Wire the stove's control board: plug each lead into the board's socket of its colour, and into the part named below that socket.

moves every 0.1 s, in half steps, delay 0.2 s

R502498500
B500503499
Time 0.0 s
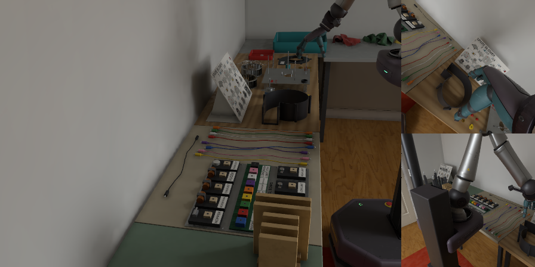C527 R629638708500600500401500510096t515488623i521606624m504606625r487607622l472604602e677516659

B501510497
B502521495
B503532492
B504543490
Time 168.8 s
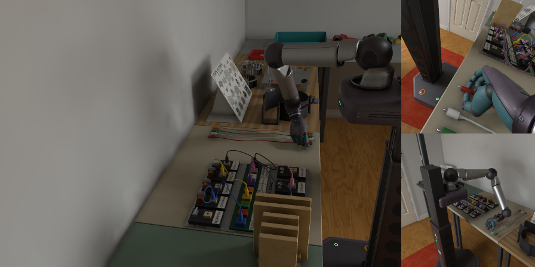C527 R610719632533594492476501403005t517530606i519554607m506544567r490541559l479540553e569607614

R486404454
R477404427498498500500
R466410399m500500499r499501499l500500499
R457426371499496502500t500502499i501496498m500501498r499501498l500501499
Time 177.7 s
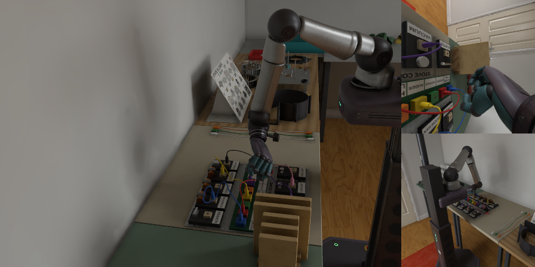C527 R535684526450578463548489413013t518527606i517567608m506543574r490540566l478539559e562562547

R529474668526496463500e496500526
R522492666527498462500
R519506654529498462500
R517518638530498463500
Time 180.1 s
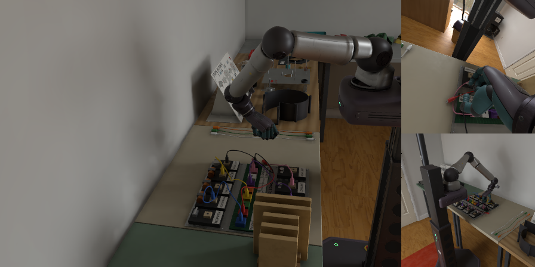C527 R556691598509598515588500453013t518527606i517567608m506543574r490540566l478539559e557579546

R504562501508452500500
R502538501504470501500
R502518501
R502504501500496500500
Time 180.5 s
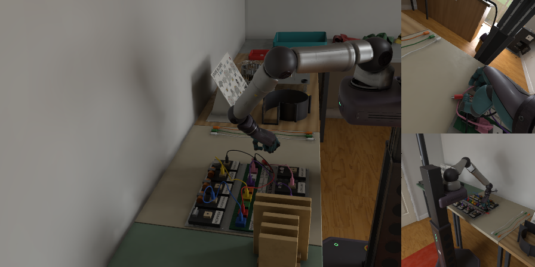C527 R557705599503597523599500488013t518527606i517567608m506543574r490540566l478539559e558591537

hold
hold
hold
hold
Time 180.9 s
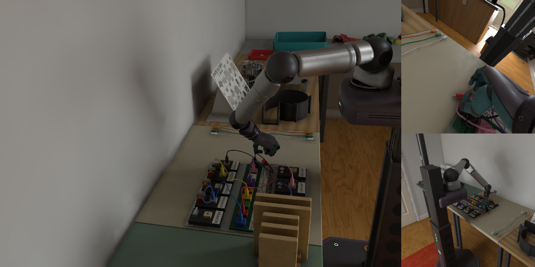C527 R557708599501597524600500495013t518527606i517567608m506543574r490540566l478539559e558593535

hold
R502500501
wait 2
R503526512
R503552520
R503566520
R502560514500500502500
R502544508
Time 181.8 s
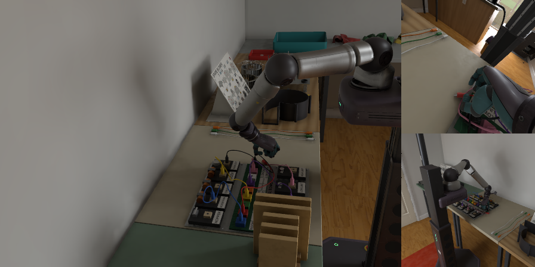C527 R557712600502597524600500494013t518527606i517567608m506543574r490540566l478539559e557596537

R503532503
R509518502500502500500
R517508502500504500500
R526502504500508500500
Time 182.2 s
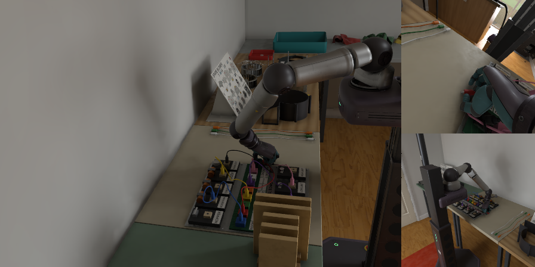C527 R557721602501597524600500494013t518527606i517567608m506543574r490540566l478539559e557604539

R530502505500508500500t499501500
R530502505500508500500
R526502504500508500500
R519500503
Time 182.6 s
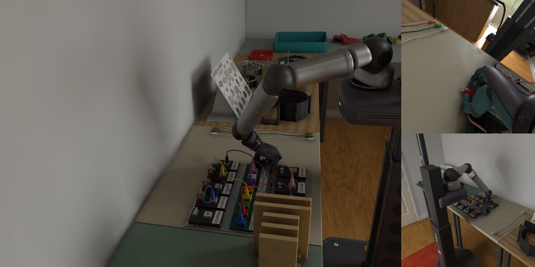C527 R561722602502597524600500491013t518527606i517567608m506543574r490540566l478539559e557605540

hold
hold
hold
R502500500
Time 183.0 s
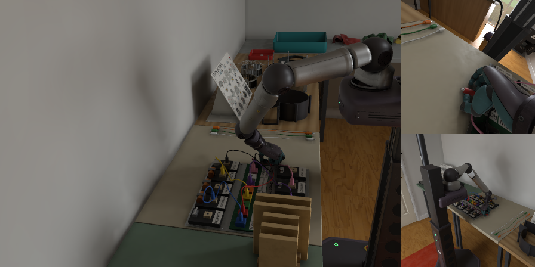C527 R564722603503597524599500487013t517527606i517567608m506543574r490540566l478539559e556604541

R500500498504496501500
R499502494508492500500t500501500
R498502492512488499500
R499502490512488499500
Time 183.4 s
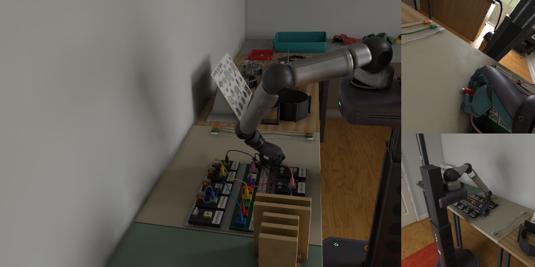C527 R564722603503597525599500488013t517528606i517567608m506543574r490540566l478539559e557604540

Rt500499500
hold
hold
Rt500499501r500501500l501500501
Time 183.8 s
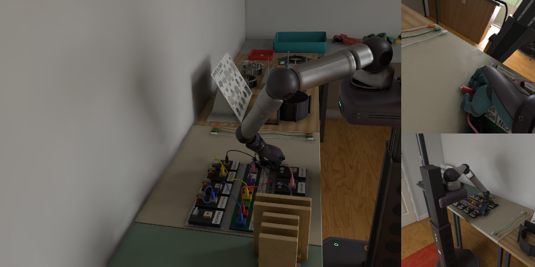C527 R563722601501595531600500494012t518528606i517567607m506543574r490540566l478539559e559606534

R502500500t500504500i501495500
Rl500500501
Rt500504500
Ri500495500
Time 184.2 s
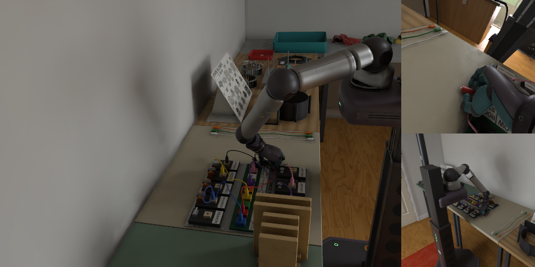C527 R563722601502595531600500494012t518528606i517566608m506543574r490540566l479539559e559606534

Rt500502500i500495500
Rt499498500
Rt500496500i501495500
Rt500501499i500498499
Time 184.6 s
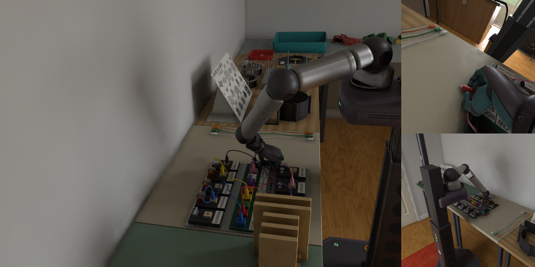C527 R563722601502595531600500494004t518532606i518560608m506543574r490541566l479539560e559606534

Rt501505499i501496498m500500497r500500498l500500498
Rt501510497i501495496r500500497l501500497
Ri501494497m500500497
Rt500505498i501495498m500500497r500500497l501501497
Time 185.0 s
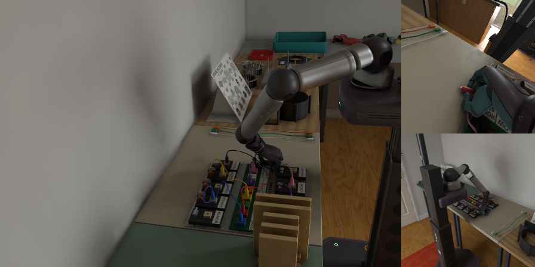C527 R563722601502595531600500494004t518532606i519557607m506543574r490541566l479539559e559606534

Rt500503499i500497499m500500497r500500497
R502498501m500500497l500500498
R502484501m500500497r500500497l500500498
R502462500m500500497
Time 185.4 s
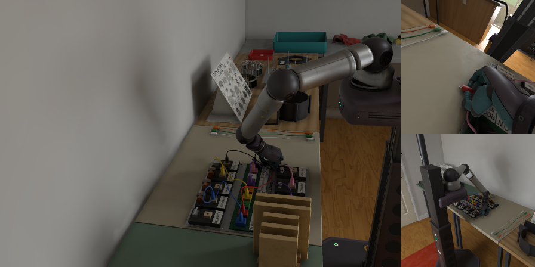C527 R563722601502595531600500494002t518534606i519557607m506544570r490541562l479540555e559606534

R502436500
R501418498496502501500t500503499m500501498r500501499l500501499
R501402498490508502500
R500386494480514503500e497384528
